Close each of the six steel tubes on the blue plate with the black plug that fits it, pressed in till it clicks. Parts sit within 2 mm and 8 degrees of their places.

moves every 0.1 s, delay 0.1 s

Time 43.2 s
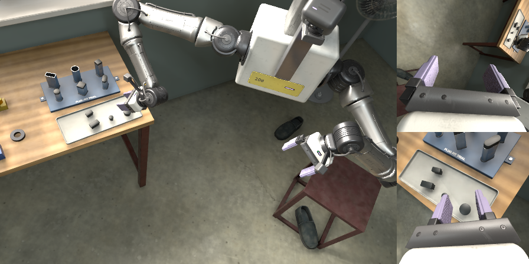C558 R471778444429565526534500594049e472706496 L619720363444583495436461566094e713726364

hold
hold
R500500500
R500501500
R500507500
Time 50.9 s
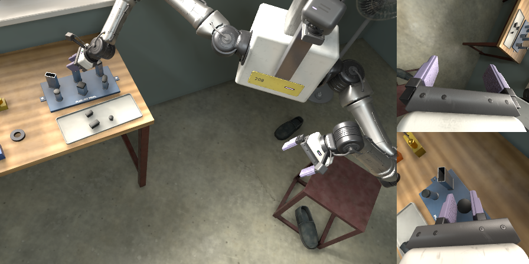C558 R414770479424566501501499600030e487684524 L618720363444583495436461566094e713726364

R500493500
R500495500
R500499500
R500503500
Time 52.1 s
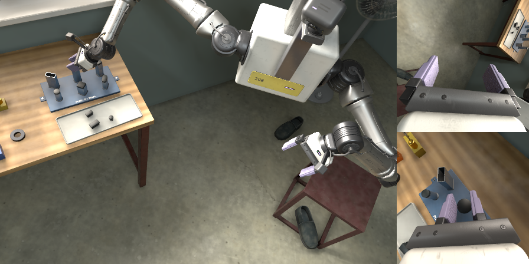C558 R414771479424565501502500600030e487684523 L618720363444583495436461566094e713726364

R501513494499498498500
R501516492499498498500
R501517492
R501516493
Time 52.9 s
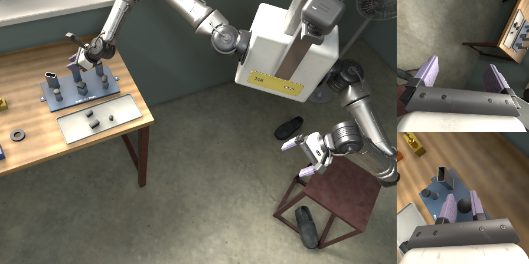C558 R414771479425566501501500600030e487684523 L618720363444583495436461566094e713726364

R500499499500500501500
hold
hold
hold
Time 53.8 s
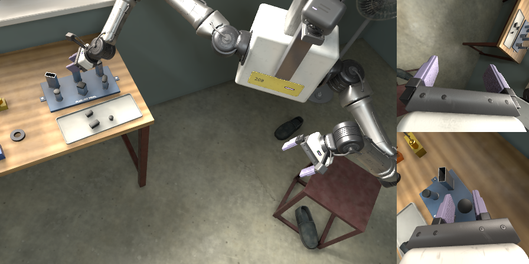C558 R414770479424565501501500600042e487684524 L618720363444583495436461566094e713726364

hold
R500499500
R500496500
R500494500
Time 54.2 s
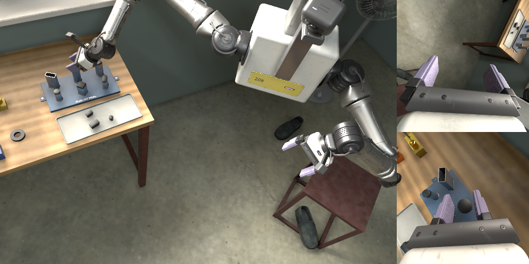C558 R414770479424565501501500600042e487684524 L618720363444583495436461566094e713726364

R500494501
R500497500
R500499500
hold
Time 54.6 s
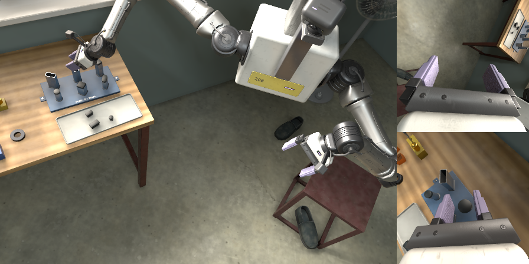C558 R414768479424565501501500600042e488683525 L618720363444583495436461566094e713726364

R500500500500500500460
R500500500500500500460
R500500500500500500460
R500500500500500500462
hold
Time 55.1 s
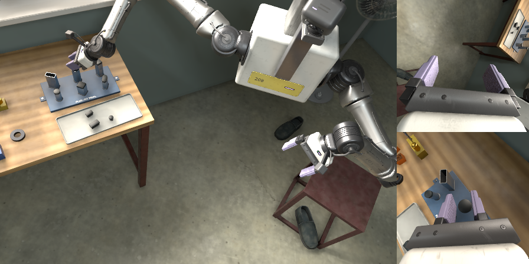C558 R414768479424565501501500600029e488683525 L618720363444583495436461566094e713726364

hold
hold
hold
R500501500
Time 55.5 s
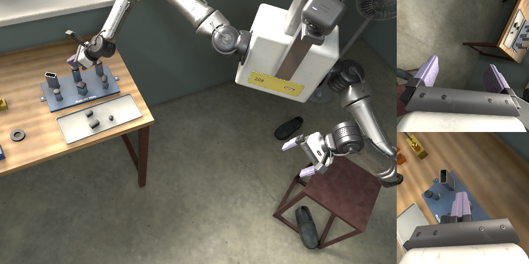C558 R414768479424565501501500600000e488683525 L618720363444583495436461566094e713726364

R500503500
R500506499
R500510497500499499500
R501513495499498498500
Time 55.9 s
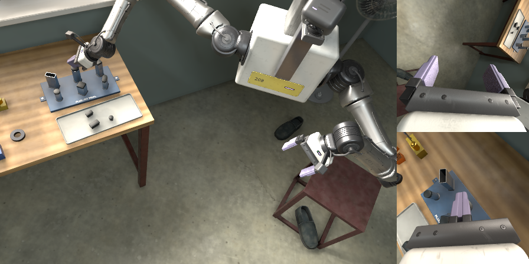C558 R414770479424565501501500600000e487684524 L618720363444583495436461566094e713726364

R502516494499498497500
R505519495
R507519496500499497500
R508518498
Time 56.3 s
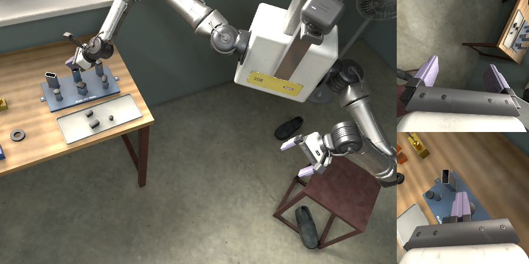C558 R412770477424565499500502600000e487684523 L617720363444583495436460566094e713726364

R507513502501500497500
R506506505501501499500
R505500505501502500500
R503496504e503498504
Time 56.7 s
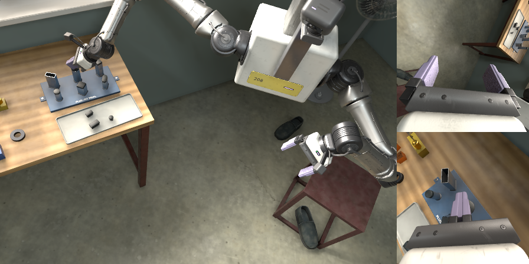C558 R413770478424565500500501600000e487683524 L618720363444583495436461566094e713726364

R500495502
hold
hold
hold
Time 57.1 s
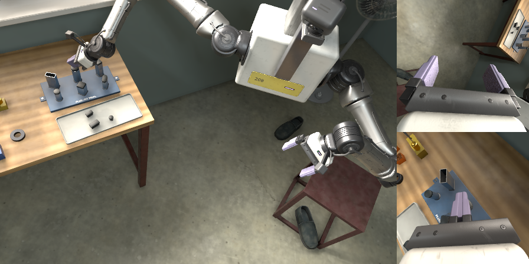C558 R414768479424566501501501600000e488683525 L618720363444583495436461566094e713726364

hold
hold
R500500500501500500540
R500500500501500500540
R500500500500500500540
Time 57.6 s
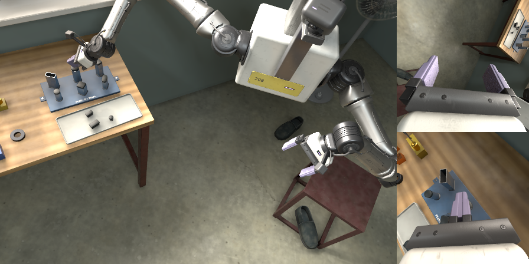C558 R414768479425566501501500600000e488683525 L618720363444583495436461566094e713726364

R500500500500500500540
R500500501500500500534
R500500500
hold
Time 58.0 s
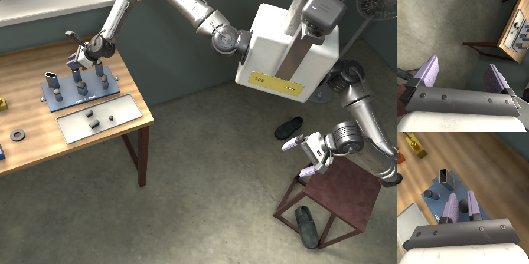C558 R414768479425566501501500600025e488683524 L618720363444583495436461566094e713726364

hold
hold
hold
R500502500
R500504500
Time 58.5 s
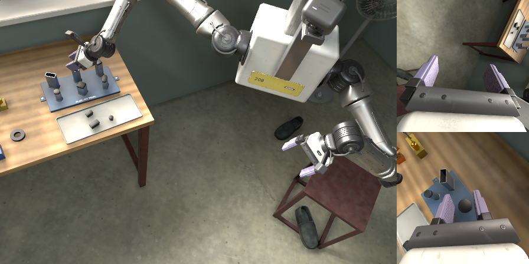C558 R414768479425566501501500600041e488683524 L618720363444583495436461566094e713726364

R500506500
R500507500
R500505500
R500503500
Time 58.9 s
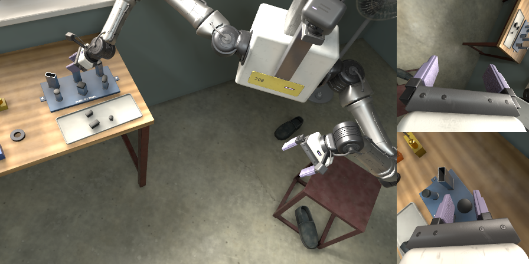C558 R414771479425566501501500600041e487684524 L618720363444583495436461566094e713726364

hold
R500500500
R500500500500500500460
hold
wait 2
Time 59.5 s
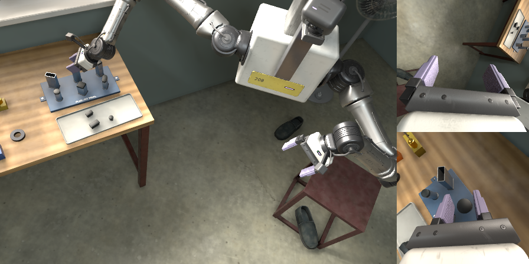C558 R414771479425566501501500600041e487684524 L618720363444583495436461566094e713726364

hold
hold
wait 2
R500499500
R500498500
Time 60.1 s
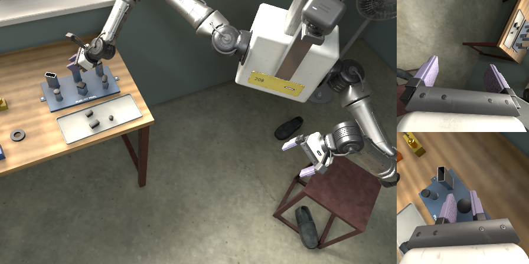C558 R414771479425566501501500600030e487684524 L618720363444583495436461566094e713726364

hold
hold
hold
R500496500
R500493500
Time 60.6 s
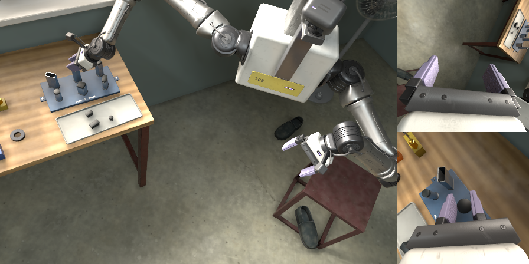C558 R414771479425566501501500600030e487684524 L618720363444583495436461566094e713726364

R500492500
R500493500
hold
hold
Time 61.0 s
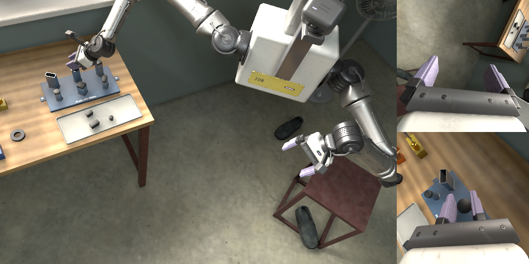C558 R414768479425566501501500600030e488682524 L618720363444583495436461566094e713726364

R500503500
R500507500
R500509499
R500509499
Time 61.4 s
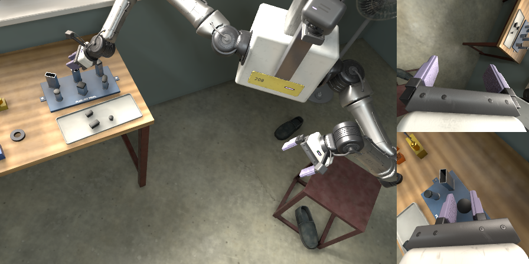C558 R414769479424565501501500600030e487683524 L618720363444583495436461566094e713726364

R500506499
hold
hold
hold
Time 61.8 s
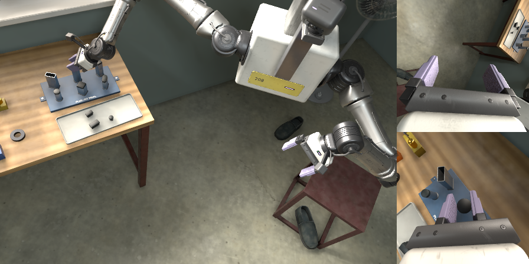C558 R414771479425566501501500600030e487684523 L618720363444583495436461566094e713726364

R500500499499500500512
hold
hold
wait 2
R500500501
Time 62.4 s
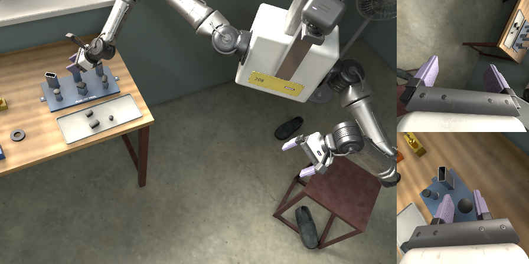C558 R414771479425566501501501600042e487684523 L618720363444583495436461566094e713726364

R500498501
R500493501
R500491501
R500493501e503498504
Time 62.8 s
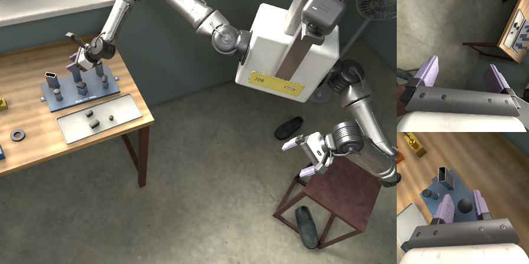C558 R414769479425566501501501600042e487683524 L618720363444583495436461566094e713726364

R500497500
R500499500
hold
R500500500501500500460
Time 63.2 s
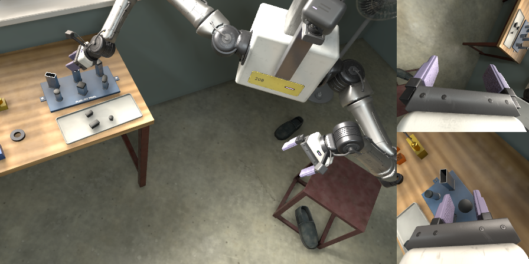C558 R414768479425566501501501600042e488683525 L618720363444583495436461566094e713726364

R500500500501500500460
R500500500500500500460
hold
hold
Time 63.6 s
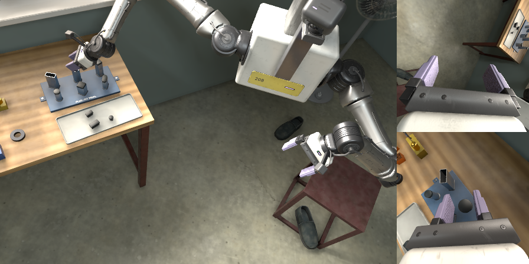C558 R414768479425566501501500600036e488683525 L618720363444583495436461566094e713726364

R500500500500500500464
hold
hold
hold
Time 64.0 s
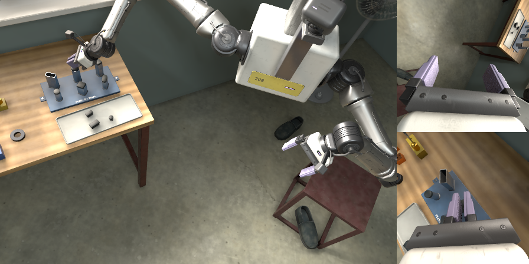C558 R414768479425566501501500600000e488683525 L618720363444583495436461566094e713726364

hold
R500501500
R500503500
R500506499
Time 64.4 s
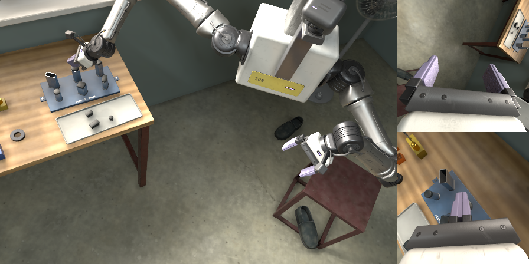C558 R414768479425566501501500600000e488683524 L618720363444583495436461566094e713726364

R500510497500499499500
R501513495499498498500
R502517494499498497500
R505520495499498497500
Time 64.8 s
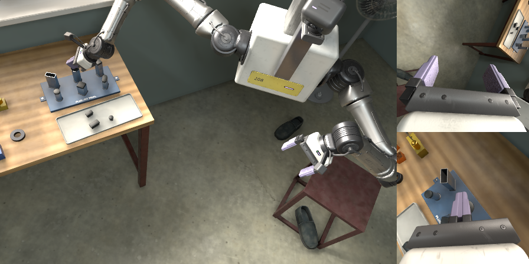C558 R412770478425566499500501600000e487684524 L618720363444583495436461566094e713725364

R507520496
R508519499
R508513502501501498500
R507506505501502499500
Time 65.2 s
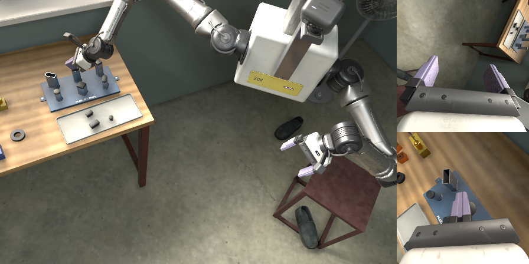C558 R412770477424565499499501600000e487684524 L617720363444583495436460566094e713726364

R505500505501502499500
R502496504501501500500e503499504
R500495502e502499503
Re501498501
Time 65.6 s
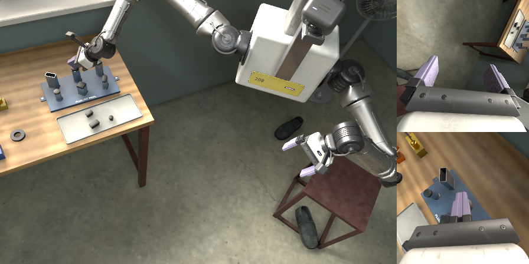C558 R414769479424565501501500600000e488683525 L619720363444583495436461566094e713726364

hold
R500500500
R500500500500500500540
R500500500500500500540
R500500500500500500540
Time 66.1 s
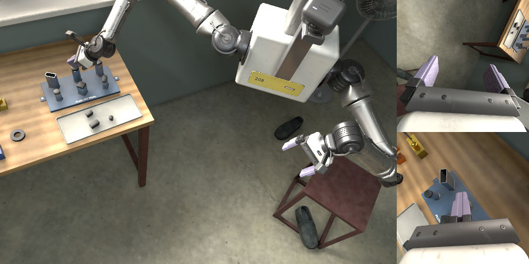C558 R414768479424565501501500600000e488683525 L618720363444583495436461566094e713726364

R500500500500500500540
R500500500500500500540
R500500500500500500533
hold
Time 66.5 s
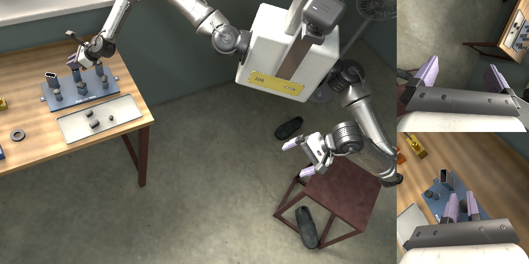C558 R414768479424565501501500600027e488683525 L618720363444583495436461566094e713726364

hold
hold
hold
R500501500
R500503500
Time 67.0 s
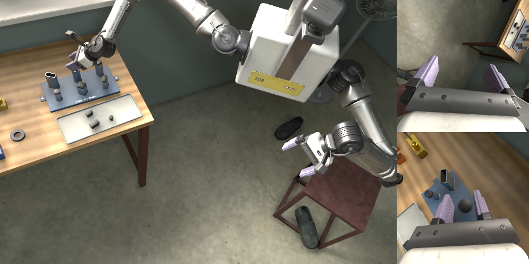C558 R414768479424565501501500600042e488683525 L618720363444583495436461566094e713726364

R500506500
R500507500
R500506500
hold
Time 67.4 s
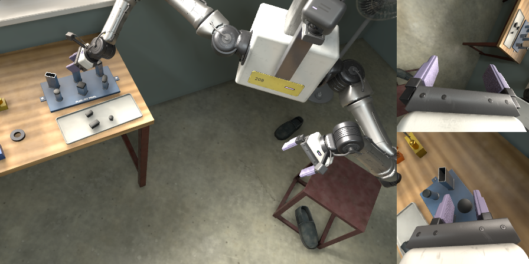C558 R414771479424565501501500600042e487684524 L618720363444583495436461566094e713726364

hold
hold
R500501500500500500460
R500501500500500500460
R500500500500500500460
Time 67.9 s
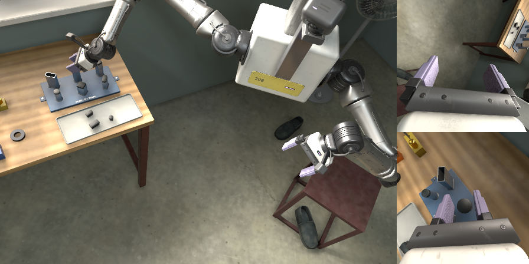C558 R414771479424565501501500600042e487684524 L618720363444583495436461566094e713726364

hold
hold
R500500500500500500465
hold
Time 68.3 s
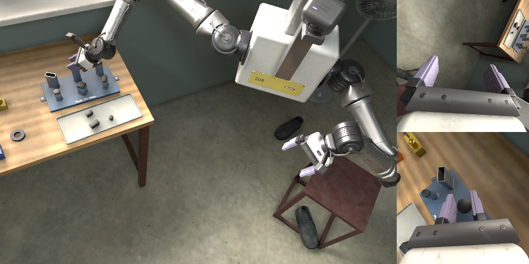C558 R414771479424565501501500600030e487684524 L618720363444583495436461566094e713726364

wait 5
R500499500
R500498500
hold
hold
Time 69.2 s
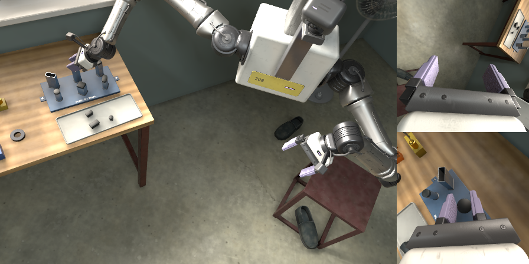C558 R414770479424565501501500600030e487684524 L618720363444583495436461566094e713726364

hold
R500496500
R500493500
R500492500
R500493500
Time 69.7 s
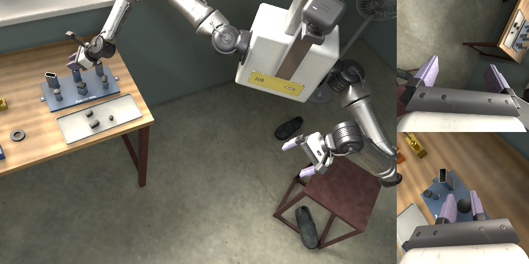C558 R414768479424565501501500600030e488682524 L618720363444583495436461566094e713726364

R500496500
hold
R500503500
R500507500
